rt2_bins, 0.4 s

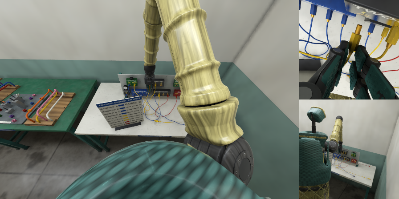R 665 -412 248, 3 -2 -100, -58 -82 0, 14. Base. Head -34 49. Camera 116 -44 873, 54 -36 -76, -56 -83 0

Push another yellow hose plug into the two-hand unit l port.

0 139 120 128 128 128 128 255 128 128 128 128 128
